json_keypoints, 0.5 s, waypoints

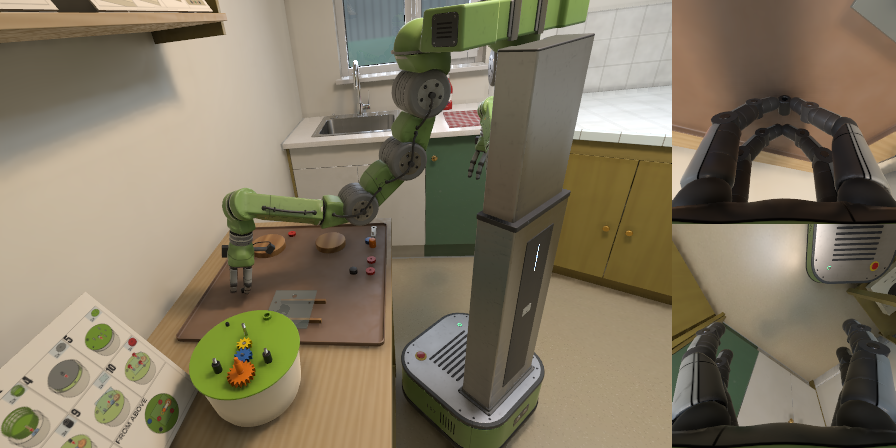R 251 -384 35, 0 0 -100, 0 100 0, 126, tips 18 -74 147, 18 74 147, -18 74 147, -18 -74 147. L 282 713 32, 9 24 -97, -94 35 0, 9, tips 18 13 146, 18 -13 146, -18 -7 146, -18 4 146. Base. Camera -554 905 647, 73 -47 -49, -59 -80 -12
{"right": {"points": [251.3, -383.9, 155.0, 251.1, -457.1, 35.1, 251.2, -311.0, 35.0], "thumb": [18.4, -73.9, 146.7], "index": [18.4, 73.7, 146.7], "middle": [-18.4, 73.7, 146.7], "ring": [-18.4, -73.7, 146.7]}, "left": {"points": [271.7, 684.1, 147.5, 268.8, 718.2, 31.6, 296.1, 708.1, 31.6], "thumb": [18.2, 12.6, 146.0], "index": [18.4, -12.5, 146.0], "middle": [-18.4, -7.3, 146.3], "ring": [-18.4, 4.1, 146.3]}, "base": [0.0, 0.0, 0.000]}

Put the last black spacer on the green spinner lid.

{"right": {"points": [251.3, -384.3, 155.0, 251.2, -457.3, 34.9, 251.3, -311.2, 35.0], "index": [18.4, 73.6, 146.7], "middle": [-18.4, 73.6, 146.7], "ring": [-18.4, -73.6, 146.7]}, "left": {"points": [279.5, 683.8, 141.4, 266.5, 714.1, 25.6, 286.4, 716.1, 25.6], "thumb": [18.2, 6.4, 143.6], "index": [18.4, -1.6, 141.9], "middle": [-18.4, 3.2, 141.7], "ring": [-18.4, -6.7, 141.4]}, "base": [-0.1, 0.1, 0.000]}
